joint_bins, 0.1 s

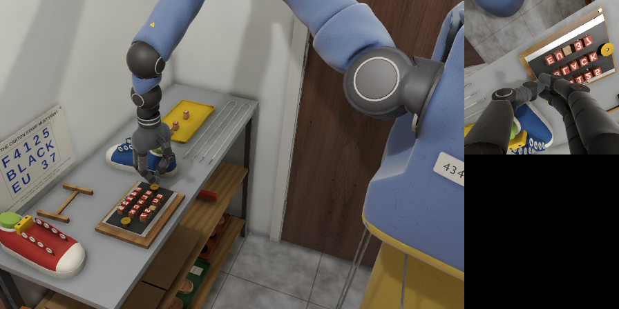R joints 31 124 -68 126 -48 6 117, 262 -748 909, 0 0 -100, 96 -28 0, 0, tips 0 -6 176, 15 3 177, -15 4 177. Torso joints 687. Base. Camera 856 -39 1670, -64 -47 -60, -61 80 2

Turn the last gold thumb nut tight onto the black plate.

128 128 128 128 128 128 128 0 128 119 132 128 136 131 128 138 131 128 128 128 128
